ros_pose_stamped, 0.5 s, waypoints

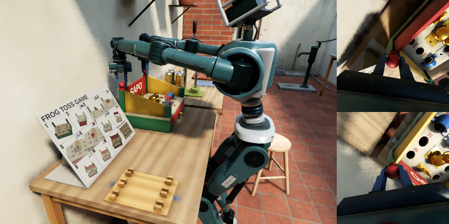R 638 -258 242, 1 1 -100, -82 58 -1, 32. L 621 76 241, 0 0 -100, -84 -55 0, 32. Base. Camera 44 1018 563, 29 -87 -40, -95 -32 1
right_pose: {position: {x: 0.6382, y: -0.2579, z: 0.2421}, orientation: {x: -0.460, y: 0.888, z: -0.001, w: 0.008}}
right_gripper: {position: 0.0321}
left_pose: {position: {x: 0.6214, y: 0.0756, z: 0.2407}, orientation: {x: 0.880, y: -0.475, z: -0.001, w: 0.000}}
left_gripper: {position: 0.0319}
base: {forward: 0.0000, left: 0.0000, turn_left: 0.000}

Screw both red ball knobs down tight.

right_pose: {position: {x: 0.6418, y: -0.2597, z: 0.2381}, orientation: {x: -0.464, y: 0.886, z: -0.003, w: 0.013}}
right_gripper: {position: 0.0421}
left_pose: {position: {x: 0.6226, y: 0.0746, z: 0.2397}, orientation: {x: 0.874, y: -0.486, z: -0.003, w: 0.000}}
left_gripper: {position: 0.0470}
base: {forward: 0.0001, left: -0.0001, turn_left: 0.000}
